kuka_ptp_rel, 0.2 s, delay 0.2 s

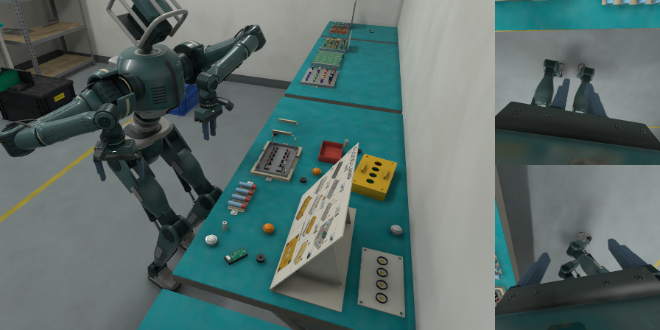R joints 134 101 -117 134 -85 106 -92, 270 -382 154, 1 0 -100, -79 -62 -1, 110. L joints 117 12 -106 112 -68 71 -85, 327 -17 151, 0 -1 -100, 2 -100 1, 30. Torso joints 335. Base. Camera 1091 -907 826, -45 68 -57, 83 56 2

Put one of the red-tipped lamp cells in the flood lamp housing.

R: PTP_REL {A1 0.10, A2 0.35, A3 0.20, A4 0.25, A5 0.01, A6 0.24, A7 -0.04}
L: PTP_REL {A1 0.17, A2 -0.04, A3 0.09, A4 0.25, A5 0.00, A6 -0.03, A7 0.29}
SET_base({forward 47.3, left -10.6, turn_left 4.21})
